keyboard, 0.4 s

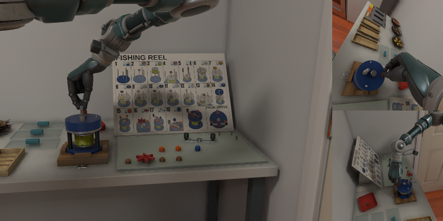R -238 218 886, 0 100 -1, -98 0 20, 0, tips 17 43 125, 21 57 126, 3 52 123, -10 40 66, -21 40 59. Base. Camera 361, 0 26 97, 100 -1 0

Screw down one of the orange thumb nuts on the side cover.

> d2 r1 w1 q48 z3 thumb -2 -3 -1 middle 1 2 2
